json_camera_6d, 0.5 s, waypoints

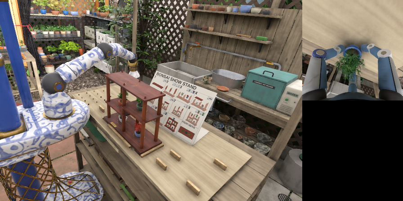R -134 -106 1482, 3 88 47, -64 -34 68, 48, tips 0 -31 147, 28 16 147, -28 16 147. Base. Camera 640, 8 -89 -46
{"arm": {"position": [-0.134, -0.106, 1.482], "rotation": [-0.764, 0.325, -0.557, -0.645, -0.342, 0.684], "gripper": 0.048, "thumb": [0.000, -0.031, 0.147], "index": [0.028, 0.016, 0.147], "middle": [-0.028, 0.016, 0.147]}, "base": [0.000, 0.000, 0.000]}

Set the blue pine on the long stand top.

{"arm": {"position": [-0.134, -0.105, 1.483], "rotation": [-0.764, 0.326, -0.557, -0.644, -0.343, 0.684], "gripper": 0.025, "thumb": [0.000, -0.020, 0.144], "index": [0.013, 0.008, 0.141], "middle": [-0.014, 0.008, 0.141]}, "base": [0.000, 0.000, 0.000]}
